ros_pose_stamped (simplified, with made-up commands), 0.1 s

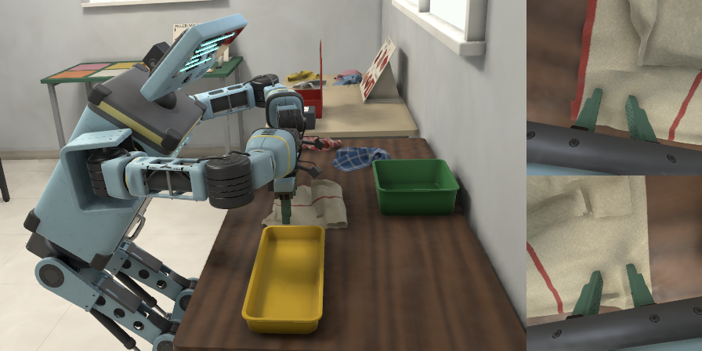R 479 -83 13, 0 1 -100, 0 -100 -1, 34. L 483 108 13, 0 0 -100, -1 -100 0, 34. Base. Camera 609 -1431 645, -13 93 -35, 99 11 -6
right_pose: {position: {x: 0.4786, y: -0.0826, z: 0.0132}, orientation: {x: -1.000, y: 0.000, z: 0.000, w: 0.004}}
right_gripper: {position: 0.0339}
left_pose: {position: {x: 0.4825, y: 0.1084, z: 0.0131}, orientation: {x: -1.000, y: 0.006, z: -0.002, w: 0.002}}
left_gripper: {position: 0.0339}
base: {forward: 0.0000, left: 0.0000, turn_left: 0.000}

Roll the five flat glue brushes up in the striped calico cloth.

right_pose: {position: {x: 0.4786, y: -0.0826, z: 0.0093}, orientation: {x: -1.000, y: 0.000, z: 0.002, w: 0.004}}
left_pose: {position: {x: 0.4826, y: 0.1084, z: 0.0091}, orientation: {x: -1.000, y: 0.006, z: -0.001, w: 0.002}}
base: {forward: -0.0002, left: 0.0000, turn_left: 0.000}
